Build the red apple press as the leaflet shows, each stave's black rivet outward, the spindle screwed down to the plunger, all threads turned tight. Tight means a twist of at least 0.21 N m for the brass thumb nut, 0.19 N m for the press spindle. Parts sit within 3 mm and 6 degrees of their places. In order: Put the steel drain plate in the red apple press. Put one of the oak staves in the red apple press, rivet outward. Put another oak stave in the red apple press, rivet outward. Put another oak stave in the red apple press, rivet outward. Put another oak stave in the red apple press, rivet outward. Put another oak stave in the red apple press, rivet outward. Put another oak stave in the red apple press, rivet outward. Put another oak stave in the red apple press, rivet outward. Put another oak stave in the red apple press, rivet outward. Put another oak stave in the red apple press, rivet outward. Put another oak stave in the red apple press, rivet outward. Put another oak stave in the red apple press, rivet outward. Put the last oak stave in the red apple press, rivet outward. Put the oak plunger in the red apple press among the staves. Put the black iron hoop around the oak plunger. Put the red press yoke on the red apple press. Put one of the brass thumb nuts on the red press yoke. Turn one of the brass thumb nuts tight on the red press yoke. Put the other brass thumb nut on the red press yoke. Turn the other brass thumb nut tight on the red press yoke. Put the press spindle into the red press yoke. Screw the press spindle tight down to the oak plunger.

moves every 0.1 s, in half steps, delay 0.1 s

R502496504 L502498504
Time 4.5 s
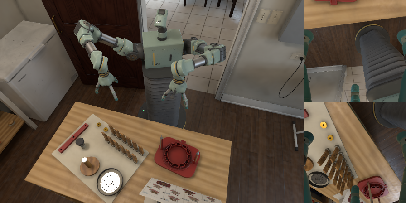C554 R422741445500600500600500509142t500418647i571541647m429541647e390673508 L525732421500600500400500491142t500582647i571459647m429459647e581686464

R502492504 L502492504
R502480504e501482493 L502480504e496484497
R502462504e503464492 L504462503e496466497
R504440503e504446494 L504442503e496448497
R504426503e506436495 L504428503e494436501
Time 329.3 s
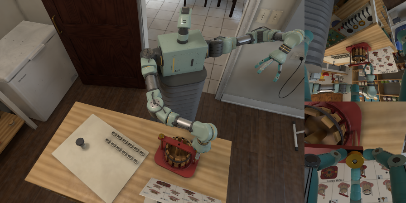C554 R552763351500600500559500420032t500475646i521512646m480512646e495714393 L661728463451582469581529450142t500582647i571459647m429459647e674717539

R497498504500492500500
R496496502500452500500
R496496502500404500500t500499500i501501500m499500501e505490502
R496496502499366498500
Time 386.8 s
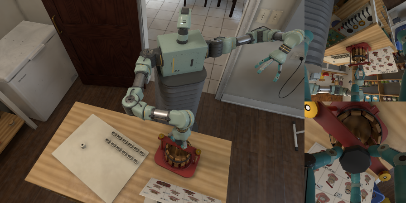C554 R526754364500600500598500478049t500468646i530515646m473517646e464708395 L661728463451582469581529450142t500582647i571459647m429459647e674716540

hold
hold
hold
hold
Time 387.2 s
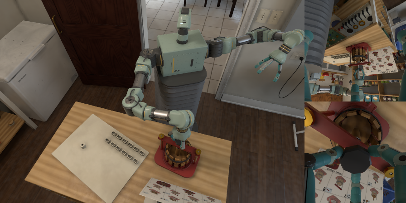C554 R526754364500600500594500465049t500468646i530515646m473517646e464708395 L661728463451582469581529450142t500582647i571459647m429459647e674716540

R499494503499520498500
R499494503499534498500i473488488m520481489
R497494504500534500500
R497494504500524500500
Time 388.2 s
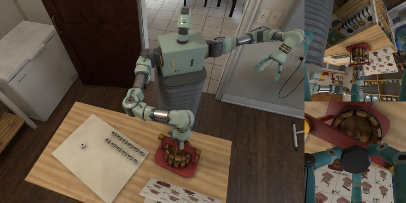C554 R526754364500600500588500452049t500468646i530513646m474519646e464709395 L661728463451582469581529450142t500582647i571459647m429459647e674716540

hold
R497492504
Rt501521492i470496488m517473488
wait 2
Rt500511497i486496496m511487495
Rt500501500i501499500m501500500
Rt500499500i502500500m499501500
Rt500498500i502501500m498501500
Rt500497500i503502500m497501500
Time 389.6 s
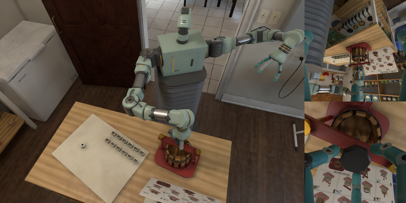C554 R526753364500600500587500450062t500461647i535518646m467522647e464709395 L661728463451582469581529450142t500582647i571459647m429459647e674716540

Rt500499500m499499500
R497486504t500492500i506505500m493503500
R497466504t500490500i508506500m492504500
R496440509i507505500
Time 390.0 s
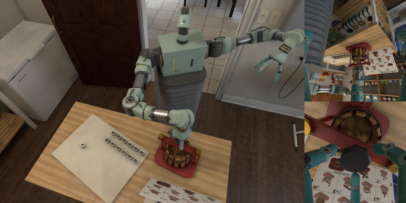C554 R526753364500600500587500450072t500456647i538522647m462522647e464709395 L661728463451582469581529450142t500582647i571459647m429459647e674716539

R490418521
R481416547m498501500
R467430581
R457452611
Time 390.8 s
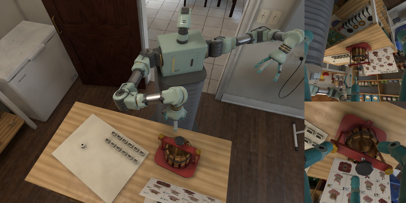C554 R518737387500600499587499450084t500450647i543525646m457525647e454700398 L661728463451582469581529450142t500582647i571459647m429459647e674716540

R458492608
R470494578
R480496546
hold
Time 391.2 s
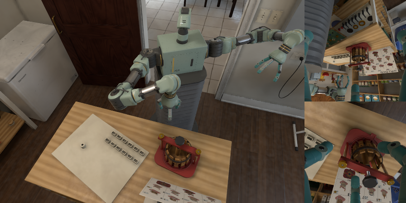C554 R513736402500600499587499450084t500450647i543525646m457525647e447702400 L661728463451582469581529450142t500582647i571459647m429459647e674716539

hold
hold
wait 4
R499500503
R499502503
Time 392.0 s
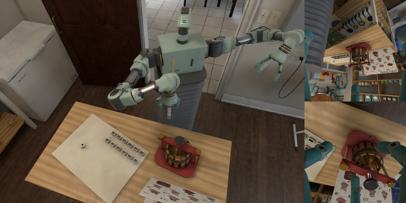C554 R512736404500600500587500450084t500450647i543525646m457525647e447703400 L661728463451582469581529450142t500582647i571459647m429459647e674716539

hold
hold
hold
hold
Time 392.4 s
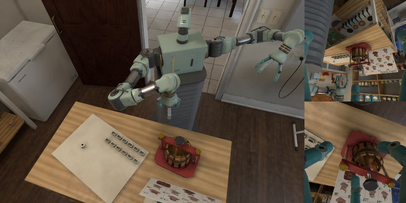C554 R512736404500600500587500450084t500450647i543525646m457525647e447703400 L661728463451582469581529450142t500582647i571459647m429459647e674716539

hold
hold
hold
hold
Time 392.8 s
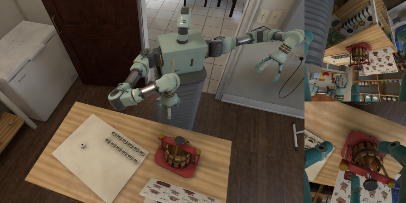C554 R512736404500600500587500450084t500450647i543525646m457525647e447703400 L661728463451582469581529450142t500582647i571459647m429459647e674716539

hold
hold
hold
hold
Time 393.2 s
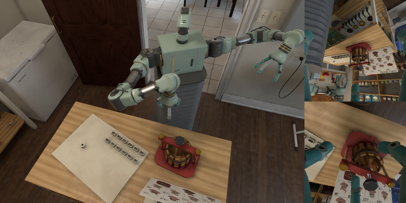C554 R512736404500600500587500450084t500450647i543525646m457525647e447703400 L661728463451582469581529450142t500582647i571459647m429459647e674716539

done
